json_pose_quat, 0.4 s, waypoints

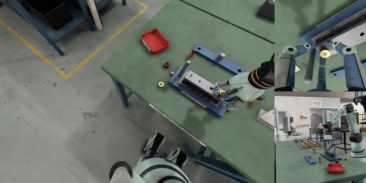R 362 65 83, 0 0 -100, 87 50 0, 38, tips 0 -24 146, 21 12 147, -25 22 148. Base. Camera 25 245 534, 28 22 -93, 62 -78 0
{"arm": {"position": [0.362, 0.065, 0.083], "rotation": [0.003, 0.499, 0.867, 0.000], "gripper": 0.038, "thumb": [0.000, -0.024, 0.146], "index": [0.021, 0.012, 0.147], "middle": [-0.025, 0.022, 0.148]}, "base": [0.000, 0.000, 0.000]}

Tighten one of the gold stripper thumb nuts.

{"arm": {"position": [0.387, 0.066, 0.083], "rotation": [0.000, 0.494, 0.869, -0.002], "gripper": 0.033, "thumb": [0.000, -0.025, 0.146], "index": [0.021, 0.013, 0.146], "middle": [-0.021, 0.011, 0.146]}}
